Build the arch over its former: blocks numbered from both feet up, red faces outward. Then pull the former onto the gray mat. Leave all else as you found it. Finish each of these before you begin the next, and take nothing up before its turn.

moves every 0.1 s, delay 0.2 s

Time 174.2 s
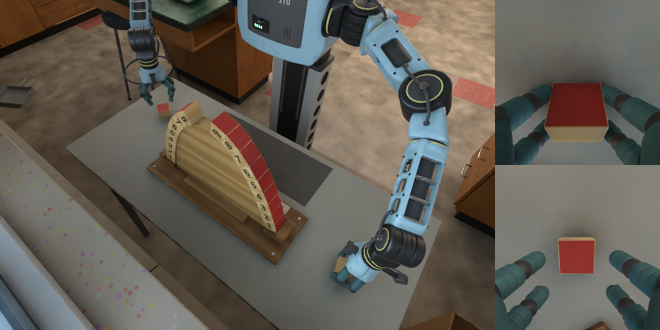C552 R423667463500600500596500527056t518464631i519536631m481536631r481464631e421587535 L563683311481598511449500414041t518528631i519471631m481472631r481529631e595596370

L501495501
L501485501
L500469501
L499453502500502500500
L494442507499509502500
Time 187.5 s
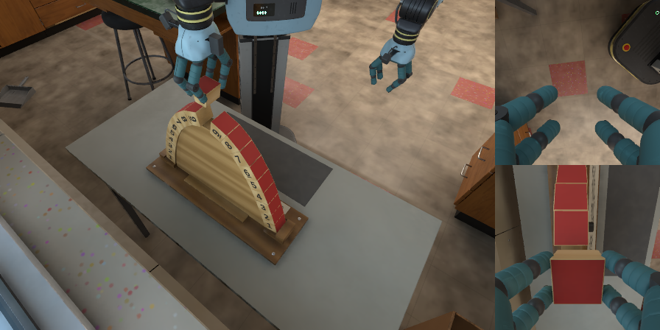C552 R482593374500600501562499579040t518472631i519528631m481528631r481472631e450560439 L609634437500600500431500572034t518525631i519475631m481475631r481525631e652583500

hold
hold
hold
hold
hold
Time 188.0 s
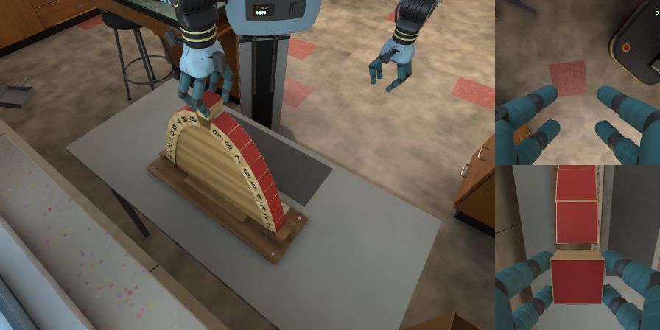C552 R483597372500600500562500578040t518472631i519528631m481528631r481472631e449562439 L609634437500600500431500572034t518525631i519475631m481475631r481525631e652583500

R498504502
R498508502
R498513502499499499500
R498516501
R498515502
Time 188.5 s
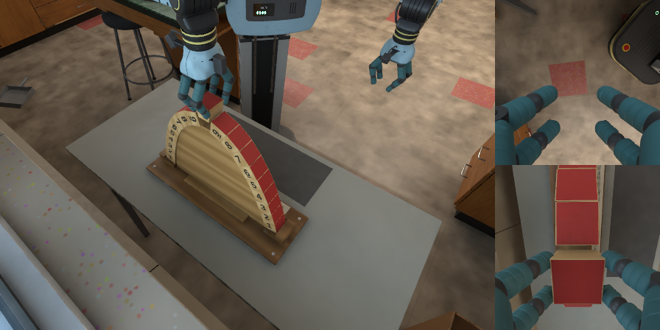C552 R483599373500600500562500578040t518472631i519528631m481528631r481472631e448562439 L609634437500600500431500572034t518525631i519475631m481475631r481525631e652583500

R498512502
R499509502
R499506501
R499505501
R499504501
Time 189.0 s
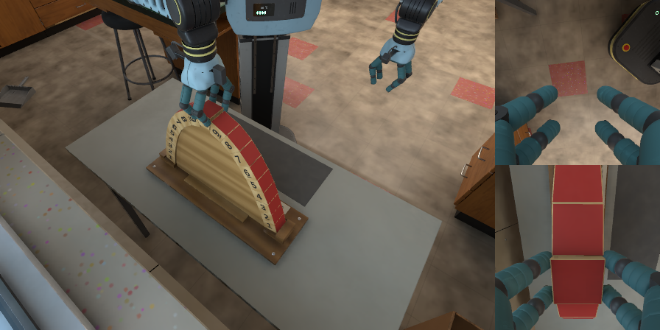C552 R482605373500600499562500579040t518472631i519528631m481528631r481472631e445565439 L609634437500600500431500572034t518525631i519475631m481475631r481525631e652583500

hold
Rt500506499i500489498m500490498r500510498
Rt500502499i500496499m500497499r500503499
Rt500499500i500501500m500501500r500499500
Rt500497500i500503500m500503500r500497500
Rt500497500i500503500m500503500r500497500
R499500502
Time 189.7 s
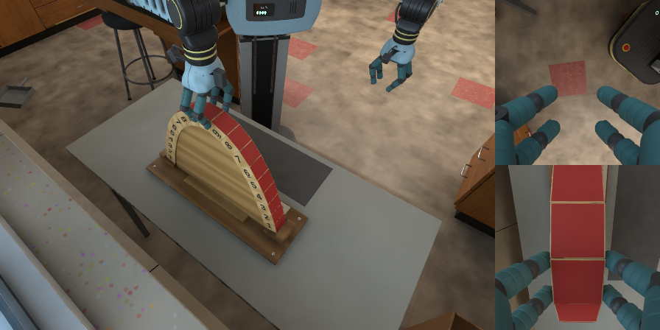C552 R482606373500600499562500579044t518471631i519530631m481530631r481470631e445565439 L609634437500600500431500572034t518525631i519475631m481475631r481525631e652583500

Ri500501500m500502500
hold
hold
Rt500499500 L498500500
L492502497499502503500
L481507491498506507500
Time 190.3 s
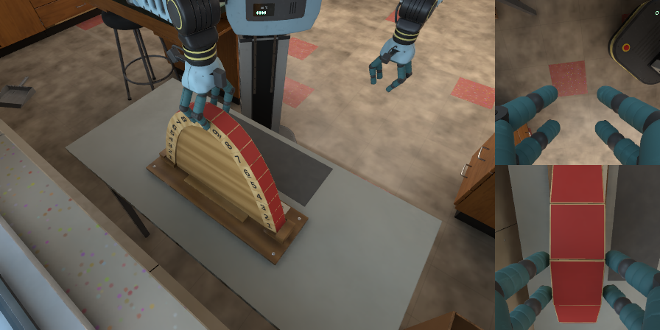C552 R482606373500600499562500579047t518468630i519532631m481532631r481468631e445565439 L609634437500600500431500572034t518525631i519475631m481475631r481525631e652583500

L465513483497510513500
L448518476495513519500
L431522470493516525500
L415524466490517530500e485505458
L401524463487516535500e481509454
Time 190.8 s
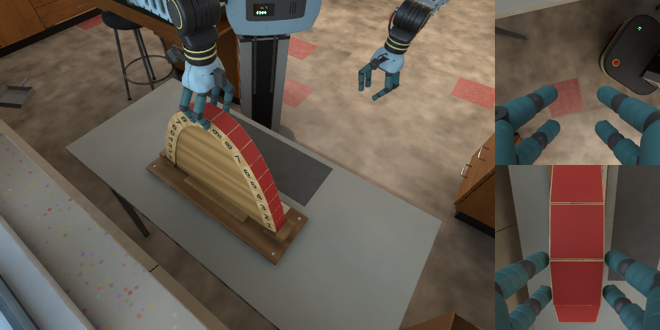C552 R482606373500600499562500579048t518468630i519532631m481532631r481468631e445565439 L593640429481598498442491581034t518525631i519475631m481475631r481525631e650583492

L391523462484513539500e476515450
L386521462482509541500e470525450
L385518462480503542500e464532451
L390516463478496540500e459539455
L399515465477488537500e455541460
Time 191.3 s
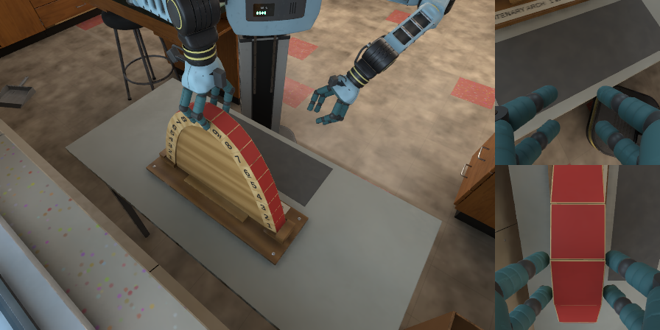C552 R482606373500600499562500579048t518468630i519532631m481532631r481468631e444565439 L548649413433573488466484593034t518525631i519475631m481475631r481525631e639589470

L412516468478482532500
L426518472479477526500e450546474
L440520477482474520500e449547482
L454522483485472513500e450543488
L466522489488472508500e453539494
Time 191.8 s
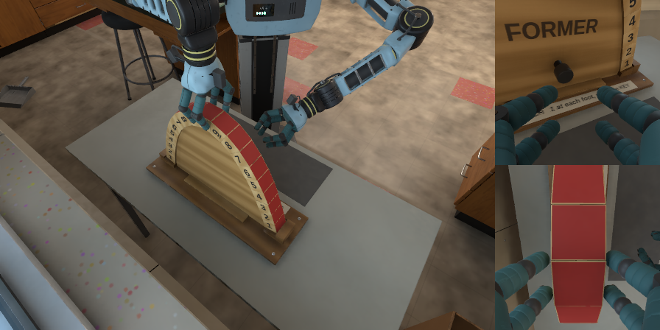C552 R482606373501600499562500579048t518468630i519532631m481532631r481468631e444565439 L511655398416531455451493587034t518525631i519475631m481475631r481525631e618607456

L476521495490474504500e458534498
L483518500493478501500
L489514502495483500500
L494510503497489499500
hold
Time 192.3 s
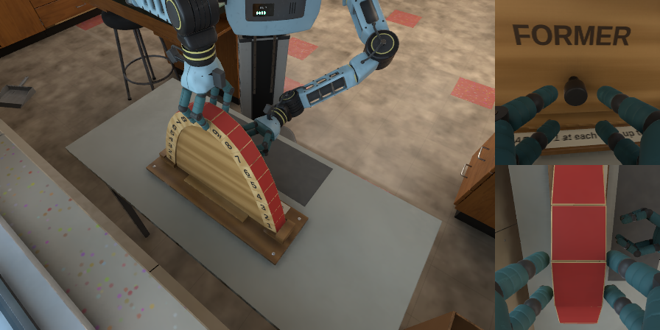C552 R482606373501600499562500579048t518468630i519532631m481532631r481468631e444565439 L500663394434518427425499566034t518525631i519475631m481475631r481525631e602620455

hold
L501500501500499500500
hold
hold
hold
L497500497
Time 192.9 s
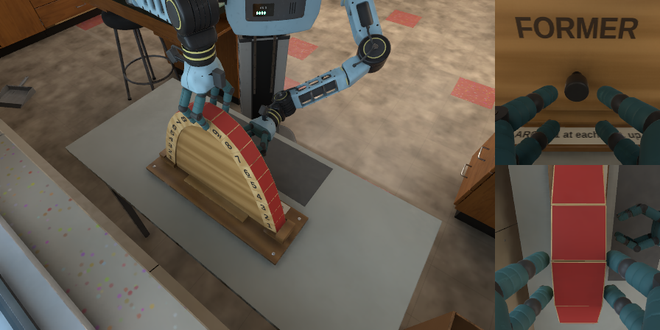C552 R482606373501600499562500579048t518468630i519532631m481532631r481468631e444565439 L500664394438517423422500562034t518525631i519475631m481475631r481525631e600622455

L493501492
L489502486
L486503482
L485503481
L485503482
L488502485
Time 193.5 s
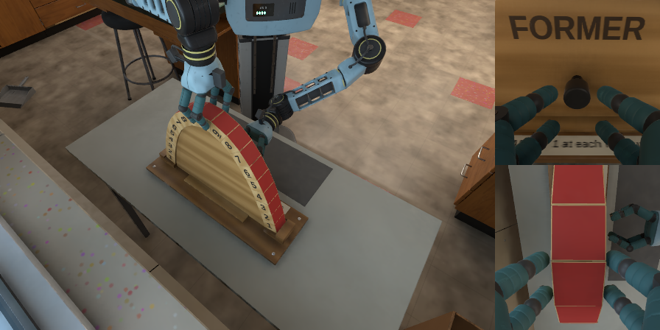C552 R482606373501600499562500579048t518468630i519532631m481532631r481468631e444565439 L496665389438517423422500563034t518525631i519475631m481475631r481525631e593622454

L491501488
L495501493
L497500496
hold
hold
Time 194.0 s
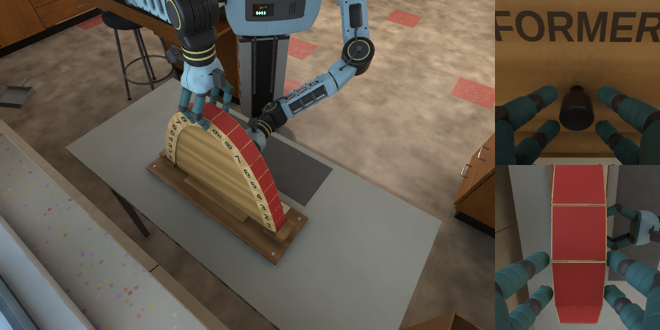C552 R482606373501600499562500579048t518468630i519532631m481532631r481468631e444565439 L491667384438517423422500563034t518525631i519475631m481475631r481525631e587623454

hold
Lt500495500i500505500m500505500r500496500
hold
Lt500495500i500505500m500505500r500496500
Lt500495500i500505500m500505500r500496500
Lt500495500i500505500m500505500r500496500
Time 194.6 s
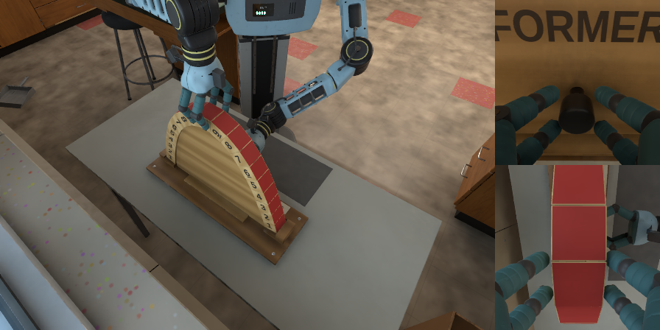C552 R482606373501600499562500579048t518468630i519532631m481532631r481468631e444565439 L491667383438517423422500562026t518521631i519478631m481479631r481523631e587623454

Lt500495500i500505500m500505500r500496500
Lt500495500i500505500m500505500r500496500
Lt500495500i500505500m500505500r500496500
Lt500495500i500505500m500505500r500496500
Lt500499500i500500499m500501500r500496501
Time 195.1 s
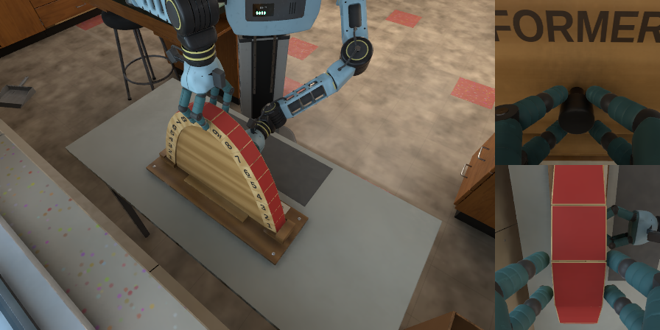C552 R482606373501600499562500579048t518468630i519532631m481532631r481468631e444565439 L491667383438517423422500562013t518514631i519485631m481485631r481517631e587623454

Li500499500r500496501
Lt500501499m500500499r500495500
Lr500497499
Lt500494498i500506498m500508497r500494497
Lt500490497i500512495m500514495r500489495
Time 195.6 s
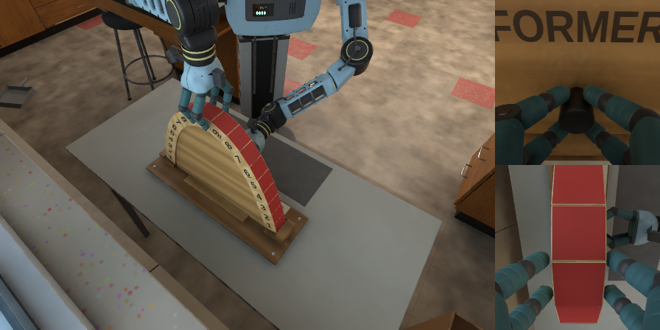C552 R482606373501600499562500579048t518468630i519532631m481532631r481468631e444565439 L491667383438517423422500563012t519513631i519485631m481485631r481512632e587623454

Li500512495
Lr500490496
Lr500490496
Li500510496m500512495
Lt499494497r500489495
hold
Lt499493497i500510496m500513495
Li500511496r500488495
hold
Lm500514494
Li500511495
Lt499492497i500512495r500487494
hold
Lm500515494
Li500513494m500515493r500486493
Lt499491496
Lm500516493r500485493
L502499503
L504499504
L505499506
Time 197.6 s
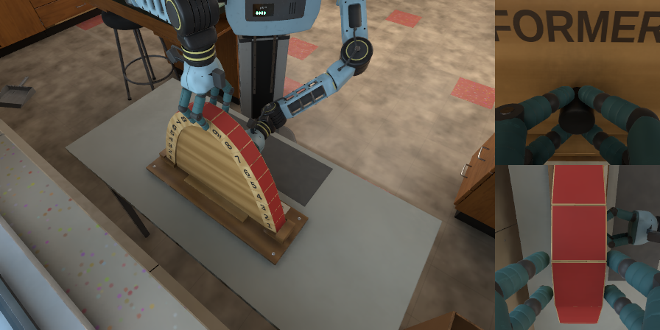C552 R482606373501600499562500579048t518468630i519532631m481532631r481468631e444565439 L491667383438517423422500562003t519508630i519489630m481489631r481510630e587623454

L506499507
L506499507
L506499507
L506499507
L506499507
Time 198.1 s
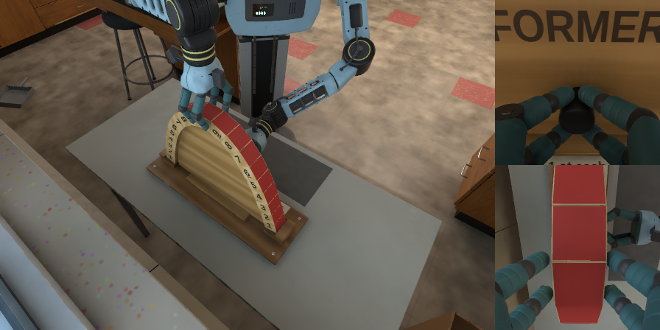C552 R482606373501600499562500579048t518468630i519532631m481532631r481468631e444565439 L492667385438517423422500562003t519508630i519489630m481490631r481510630e589623454

L506499507
L506499507
L506499508
L506499507
L506499507
